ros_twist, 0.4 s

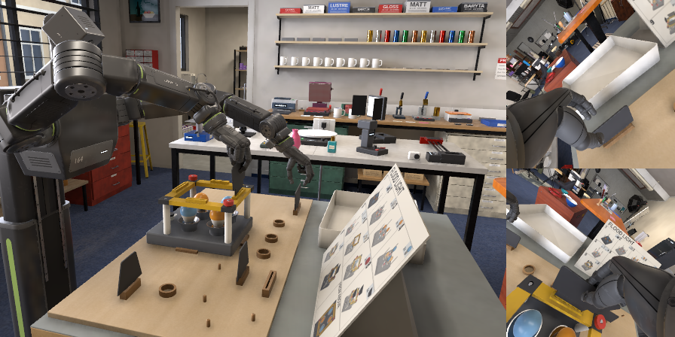R 595 -39 221, 6 6 -100, 99 -12 5, 0, tips 12 33 105, 20 44 106, 5 45 105, -9 36 47, -18 35 43. L 719 239 116, 0 0 -100, -100 1 0, 30, tips 12 -18 104, 19 -60 105, 5 -60 105, -8 -34 55, -18 -33 50. Base. Camera 860 -964 476, -23 94 -26, 97 25 3

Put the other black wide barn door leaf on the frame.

right_twist: {linear: {x: 0.001, y: -0.008, z: -0.012}, angular: {x: 0.00, y: 0.00, z: 0.00}}
right_gripper: {position: 0.000}
right_thumb: {thumb_x: 0.000, thumb_y: 0.000, thumb_z: 0.000}
right_index: {index_x: 0.000, index_y: 0.000, index_z: 0.000}
right_middle: {middle_x: 0.000, middle_y: 0.000, middle_z: 0.000}
right_ring: {ring_x: 0.000, ring_y: 0.000, ring_z: 0.000}
right_little: {little_x: 0.000, little_y: 0.000, little_z: 0.000}
left_twist: {linear: {x: -0.001, y: 0.001, z: -0.073}, angular: {x: 0.00, y: 0.00, z: 0.00}}
left_gripper: {position: 0.020}
left_thumb: {thumb_x: 0.003, thumb_y: -0.004, thumb_z: 0.000}
left_index: {index_x: 0.000, index_y: 0.005, index_z: 0.001}
left_middle: {middle_x: 0.000, middle_y: 0.002, middle_z: 0.000}
left_ring: {ring_x: 0.000, ring_y: 0.000, ring_z: 0.000}
left_little: {little_x: 0.000, little_y: 0.000, little_z: 0.000}
cmd_vel: {linear: {x: 0.000, y: 0.000}, angular: {z: 0.000}}
